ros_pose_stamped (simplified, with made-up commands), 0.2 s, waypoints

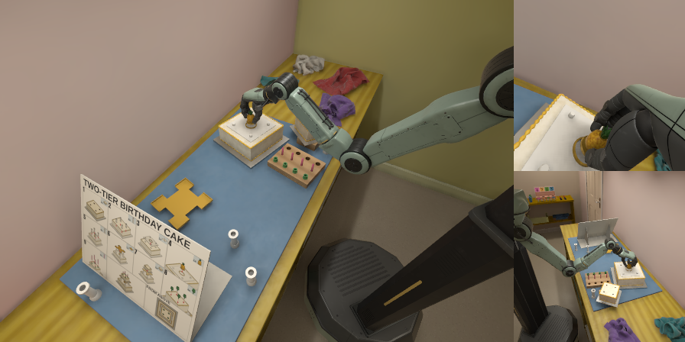R 651 379 152, 16 6 -98, 92 34 18, 26, tips 20 32 149, 31 77 150, 8 77 149, -13 51 67. Base. Camera -168 654 790, 62 -23 -75, -35 -94 -1
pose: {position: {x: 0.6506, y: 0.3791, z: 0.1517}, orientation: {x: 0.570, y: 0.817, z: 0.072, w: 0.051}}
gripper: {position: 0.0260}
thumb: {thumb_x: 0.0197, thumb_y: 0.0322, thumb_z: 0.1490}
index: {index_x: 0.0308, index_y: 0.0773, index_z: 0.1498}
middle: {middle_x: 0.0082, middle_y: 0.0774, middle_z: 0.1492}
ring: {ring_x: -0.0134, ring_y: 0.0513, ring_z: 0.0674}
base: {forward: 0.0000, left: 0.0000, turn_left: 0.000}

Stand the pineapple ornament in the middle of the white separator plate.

pose: {position: {x: 0.6518, y: 0.3794, z: 0.1416}, orientation: {x: 0.571, y: 0.817, z: 0.068, w: 0.045}}
gripper: {position: 0.0111}
thumb: {thumb_x: 0.0207, thumb_y: 0.0430, thumb_z: 0.1468}
index: {index_x: 0.0298, index_y: 0.0713, index_z: 0.1481}
middle: {middle_x: 0.0081, middle_y: 0.0738, middle_z: 0.1487}
ring: {ring_x: -0.0134, ring_y: 0.0510, ring_z: 0.0672}
